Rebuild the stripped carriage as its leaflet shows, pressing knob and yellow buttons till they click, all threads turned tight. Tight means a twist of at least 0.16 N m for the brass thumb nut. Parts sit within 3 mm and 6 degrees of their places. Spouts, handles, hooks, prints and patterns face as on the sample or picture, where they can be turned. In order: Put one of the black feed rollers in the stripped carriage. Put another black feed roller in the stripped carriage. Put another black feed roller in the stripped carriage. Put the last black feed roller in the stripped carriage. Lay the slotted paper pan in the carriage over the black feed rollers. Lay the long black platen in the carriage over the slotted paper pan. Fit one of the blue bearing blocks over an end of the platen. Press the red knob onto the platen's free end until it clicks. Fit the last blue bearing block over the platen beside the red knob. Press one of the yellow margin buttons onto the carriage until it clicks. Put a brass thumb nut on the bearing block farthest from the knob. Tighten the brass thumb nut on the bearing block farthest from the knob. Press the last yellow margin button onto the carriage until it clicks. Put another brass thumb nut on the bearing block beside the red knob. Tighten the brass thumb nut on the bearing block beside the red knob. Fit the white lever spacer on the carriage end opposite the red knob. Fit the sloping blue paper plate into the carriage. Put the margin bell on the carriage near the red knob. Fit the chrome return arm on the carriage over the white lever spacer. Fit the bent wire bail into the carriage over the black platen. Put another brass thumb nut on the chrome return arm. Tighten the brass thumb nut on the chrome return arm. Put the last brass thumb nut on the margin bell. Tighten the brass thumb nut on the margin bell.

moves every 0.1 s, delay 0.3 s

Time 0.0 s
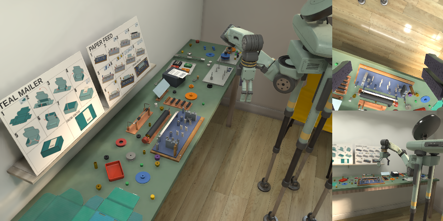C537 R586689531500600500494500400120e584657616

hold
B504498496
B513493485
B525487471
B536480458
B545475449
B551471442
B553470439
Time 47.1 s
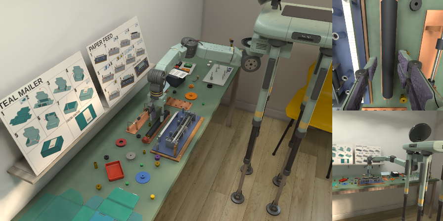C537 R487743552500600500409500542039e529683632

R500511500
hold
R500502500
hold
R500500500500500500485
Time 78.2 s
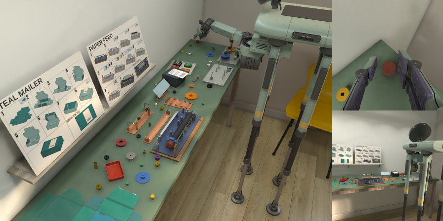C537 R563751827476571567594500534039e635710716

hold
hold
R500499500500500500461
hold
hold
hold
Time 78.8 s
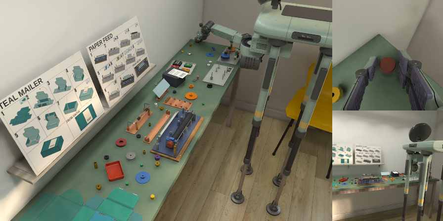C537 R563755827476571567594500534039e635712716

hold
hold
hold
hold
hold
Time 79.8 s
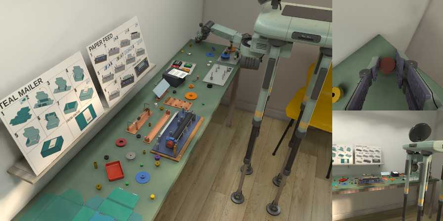C537 R563754827476571567594500534029e635711716

R496461463492503501500
R495467450488504502500
R494476442486504502500
R494483440485504501500
R493489437485505501500
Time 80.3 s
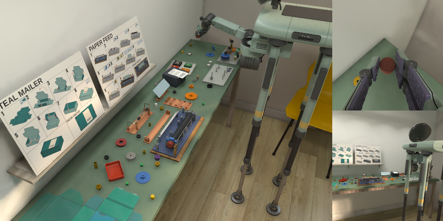C537 R562736814477576561595505531029e642702715

R493493438485506501500
R493496437485506501500
R494498437485506500500
R494498437485506500500
R493498438485506500500
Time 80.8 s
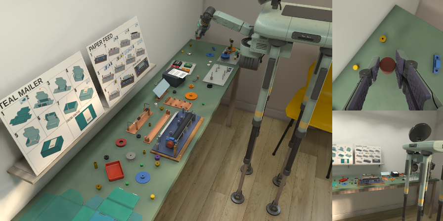C537 R559729782479588542597514519029e649697713

R493499436485506500500
R493499436485506499500
R494498438485506499500e496493502
R493498437485506499500e498484500
R493499436485506498500e496487501
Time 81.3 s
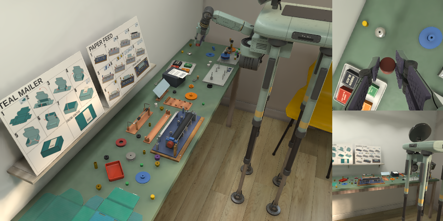C537 R556727747483596521598517503029e649696713

R493499436485507498500
R493498437485507498500
R493499436485506497500
R493499437485506497500
R493499436485507497500
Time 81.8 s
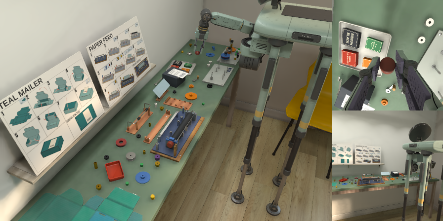C537 R552726714487599498598513487029e646692714

R493499435485507496500
R493499436486506496500
R493499435486506496500e478505506
R494499436485506496500e477508505
R493499436485506495500e474506505
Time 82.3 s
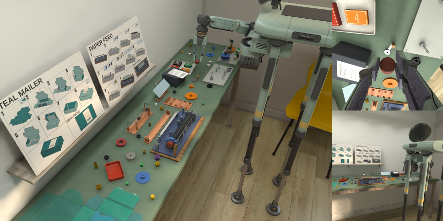C537 R549726680491596474596502473029e638691716

R493499436486506495500e472503504
R493499436486506495500e469505503
R493499436486506494500
R494499435486506494500e465498500
R494499435486505494500e468477497
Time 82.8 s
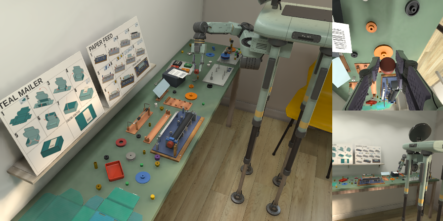C537 R546725646495588453592486464029e623693718

R494500434485505494500e469456492
R493501435486505493500e466447488
R493505438487505493500e459459484
R493511440487505493500e453480484
R495524451489504495500e455493485
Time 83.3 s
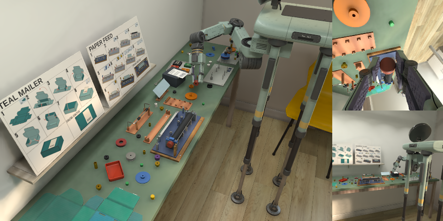C537 R543725611500575434586465462029e604676715

R496535465492503497500
R496537480496502499500
R496532488e475499488
R495521489
R494510488
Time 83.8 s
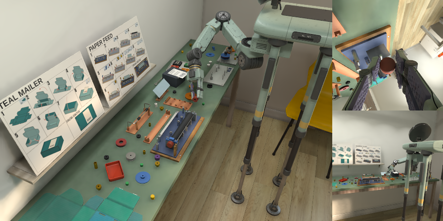C537 R540737586503561421579450464029e582674708

R496503492
hold
hold
hold
R500500499
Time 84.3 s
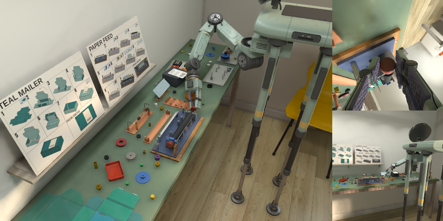C537 R538745581502561421579450464029e574672703

R500500498
R499500497
R498500495
R497500494
R498500495
R498500495
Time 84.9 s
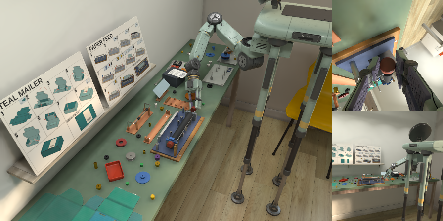C537 R537745580502561421579450464029e573671702

R497500495
R497500495
R497500495
R498500495
R498500495
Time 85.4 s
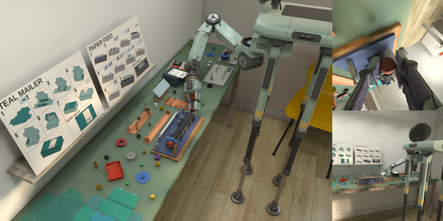C537 R536745577502561421579450464029e570671700

R497500493
R496500492
R500500499500500500500
hold
R500500499
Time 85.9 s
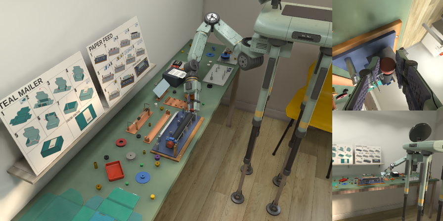C537 R536745576503562421579450464029e568669699

hold
hold
hold
R500499499499501501500
R500499500
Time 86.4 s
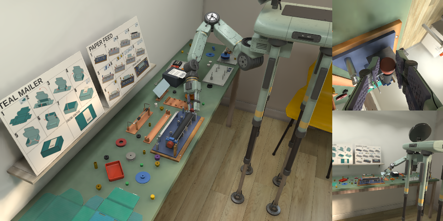C537 R536745576503562422579450463029e568669699

hold
R500499501499500500500
hold
R500500500
hold
R499500498
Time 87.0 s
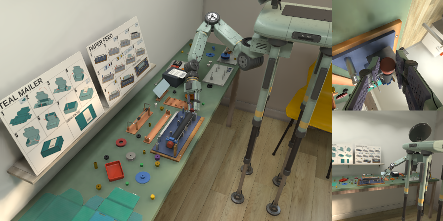C537 R536745576502561421579450463029e569670699

R498500496
R498499496
R498499496500500500510
R498500496500500500508
R499500497
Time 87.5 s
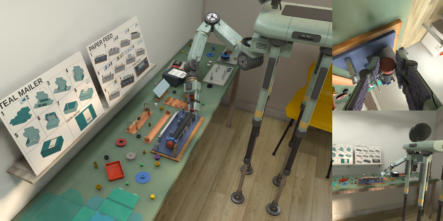C537 R536745576502561421579450463029e568670699

hold
hold
hold
hold
hold
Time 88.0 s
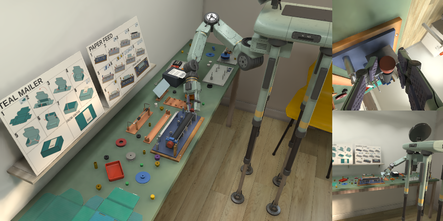C537 R535745575502561421579450464037e568669698

hold
hold
hold
R500501501
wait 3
R500494507
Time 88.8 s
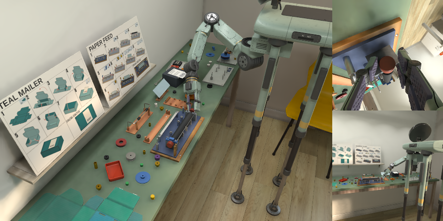C537 R535745575502561421579450464037e568670698

R500485514
R501472520500500501500
R504463526501499501487e538491517
R509472541504498503500e550494521
R514487556507496504500e559499522
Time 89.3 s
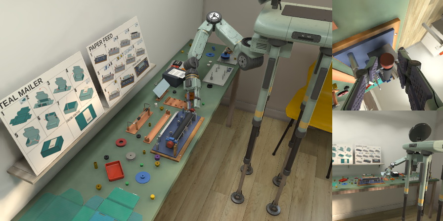C537 R535738581502562421579451463037e575668703

R516497562507496504500e562505520
R517500565507495504500
R517501563508495504500
R517502564508495504500
R517502564508495504500e552505500
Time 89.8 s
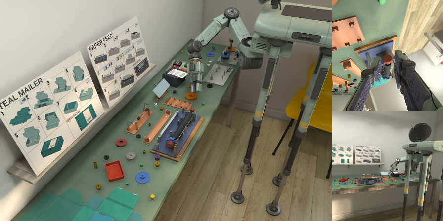C537 R543731610501570428584461463024e607667713

R517502565508494504500e548506498
R516502564508494504500e542504495
R516502564509494504500e537503493
R517502566509494503500
R517502564508495503500
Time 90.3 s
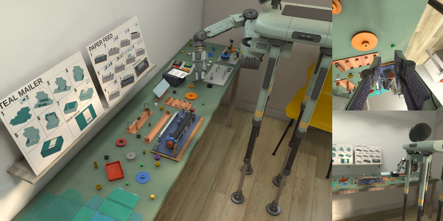C537 R551731644501579439590473466024e635670713

R517502564508495503500
R517502565509494503500
R517502566509494503500
R517502565509494502500e512505497
R516502564509494502500
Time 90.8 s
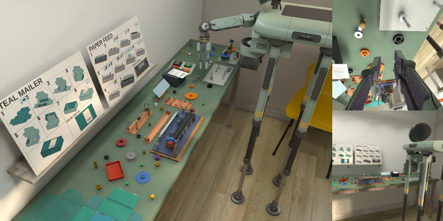C537 R561732679500587451595484472024e650671708

R516502564508494502500
R517502565508494502500
R517502563509494502500
R517502564509494502500
R517503565509493502500
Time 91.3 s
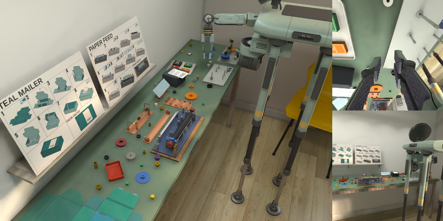C537 R570732713501593464598492481024e655674707

R516503565509493501500
R517503566509494501500
R516502565509494501500
R517503565509493501500
R516504564509493501500
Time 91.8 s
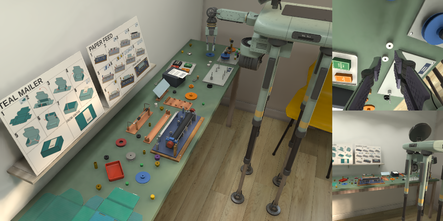C537 R579733748500598478600498492024e652676709

R517506565509494501500
R516511563509494500500
R515517561509494500500
R511523548508495500500
R509528534506496500500
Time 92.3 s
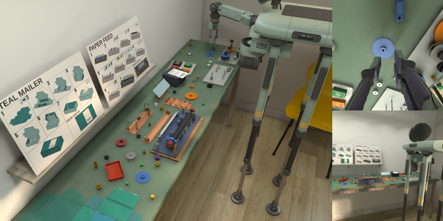C537 R588736782500600492600501503024e641680714

R504525519
R501519508
R500511502502500499500
hold
hold
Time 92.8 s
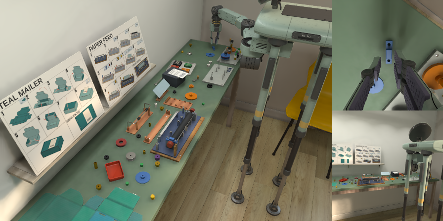C537 R592748798499600498600501509024e632688717

hold
R501506500
R502511500
R501513500
R500512500
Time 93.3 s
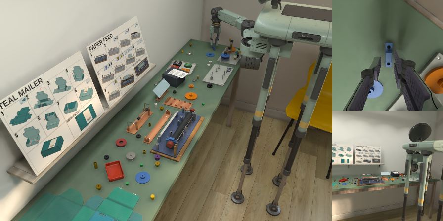C537 R592750798500600500600500509024e633688717

R500508500
hold
hold
R500500500500500500484
hold
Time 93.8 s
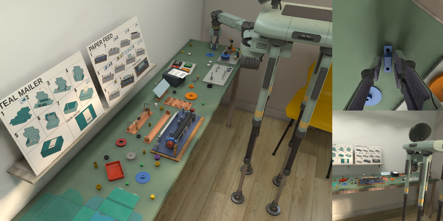C537 R592754798500600500600500509024e633691717

hold
hold
hold
hold
R500500500500500500495
hold
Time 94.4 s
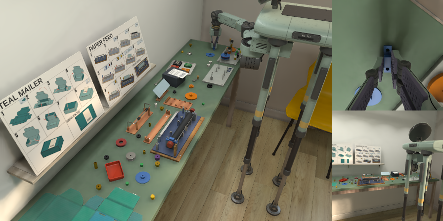C537 R592754798500600500600500509013e633691717

hold
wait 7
R500491499
R500480496500499500500
R497468486500498500500
R493462475500497500500
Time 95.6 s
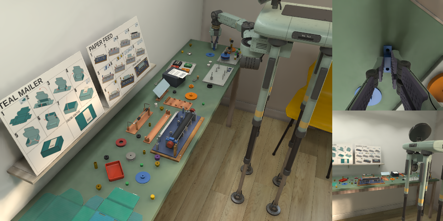C537 R592754798500600500600500509012e633690717

R489464460500495500500
R486470447499493500500
R485478440499492500500
R484484438498492501500
R483489437498492501500e523491487
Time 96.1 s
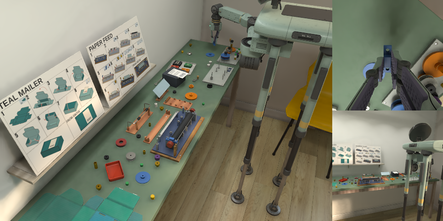C537 R589737784500600501599500515012e647678712

R483492437498492500500e518493489
R483494437499492500500
R482495436499492500500
R482496435499491500500
R483496437498492500500
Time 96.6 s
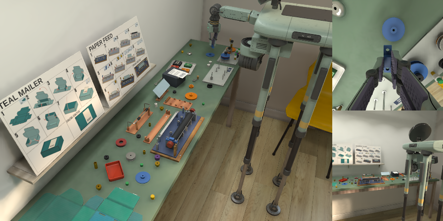C537 R580730751500600501596500530012e659672704

R483496436498492500500
R482496435499492501500
R482496435499491501500e491494503
R482496436499491500500e484508512
R482497436499492500500e477509515
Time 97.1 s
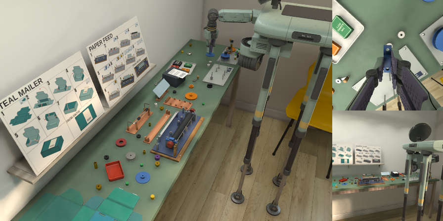C537 R572728717500600501590499544012e660666702

R483497437499492500500e472497512
R482496435498492500500e462494513
R482495435499492500500e454502518
R482496437499491500500e448498515
R483496437499491500500e438501513
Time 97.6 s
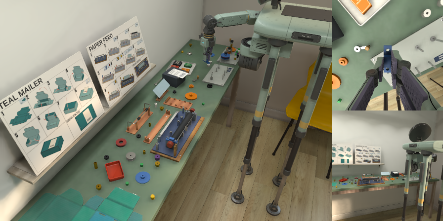C537 R563726682500600501582499557012e647665708

R482496435499492501500e431498507
R482496435498492501500e423501501
R483495437498492500500e419503494
R483496437499492500500e416503485
R482496436499492500500e417501474
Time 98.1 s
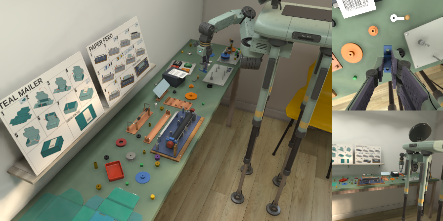C537 R553724648500600501572499569012e611664712

R482496436499492500500e421502466
R482496436499492501500e429498458
R483496436499492501500e433505452
R483497435499492500500e439506447
R482500436499492500500e450500444
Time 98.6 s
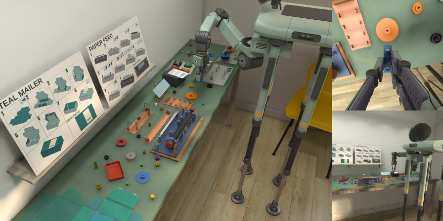C537 R545721614501600501561499579012e568664696

R483504437499492501500e460496443
R484509441499492501500e467500446
R487517452499493501500e475506456
R490523466499496501500
R494522481
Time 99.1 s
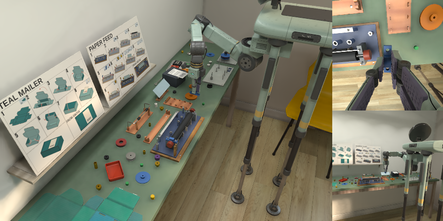C537 R536722579501600501548499588012e542664666

R497517493499499500500
R499510499
hold
hold
hold
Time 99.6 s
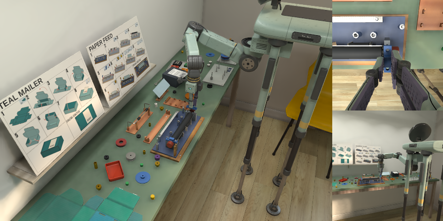C537 R532732567500600501543499590012e537668657

hold
hold
R499500500
hold
R499500501
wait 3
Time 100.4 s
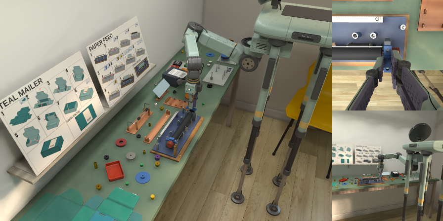C537 R532732567500600500543500590012e537668657

R500501499
R500502499500499500500
R500503500
R500505500
R500506500
R500506500
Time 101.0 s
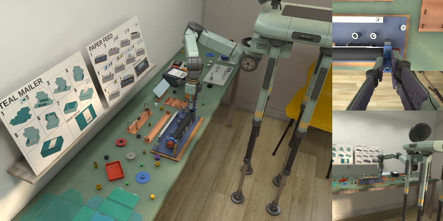C537 R532733567500600500542500591012e537669657

R500505501
R500505500
R500505500
R500500500
hold
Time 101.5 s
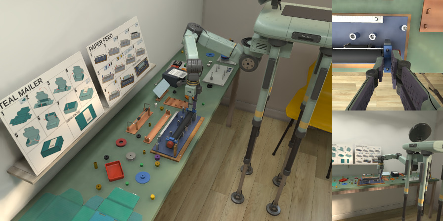C537 R532736567500600500542500591012e536670657

hold
R500499500
hold
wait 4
R500502500
R500504500
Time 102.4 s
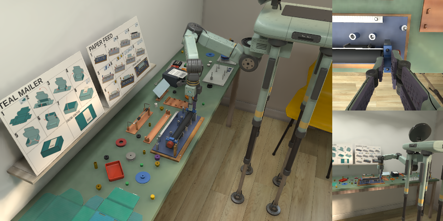C537 R532736567500600500542500591012e537670657

R500500500
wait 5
R500499500
hold
R500500499
R500502499
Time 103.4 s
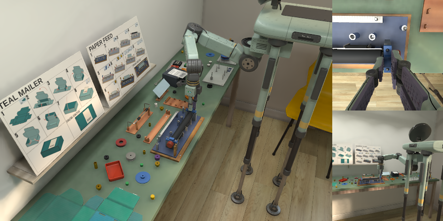C537 R532736567500600500542500591012e537670657

R500504500
R500505500500500500510
R500504500500500500507
hold
R500501500
